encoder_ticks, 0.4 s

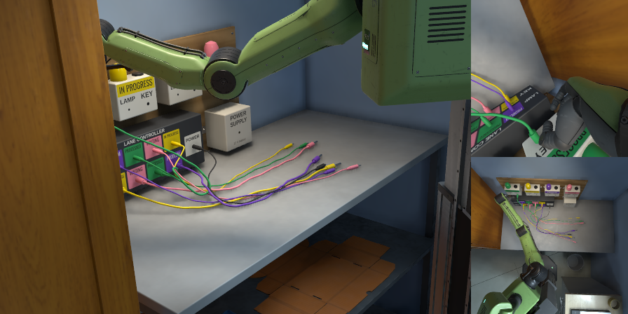R joints 55 17 57 -89 -79, 673 -404 1072, 4 -75 -66, 55 57 -61, 13, tips 17 27 106, 17 67 108, 7 43 74, -10 41 66. Torso joints 809. Base. Camera 408 918 1455, -5 -93 -36, -100 7 -6
2670,2244,2700,1041,1154,13,17,27,106,17,67,108,7,43,74,-10,41,66,809,0,0,2048

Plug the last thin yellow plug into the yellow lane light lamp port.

2626,2252,2791,1001,1276,13,17,27,106,17,67,108,7,43,73,-10,41,66,809,0,0,2048
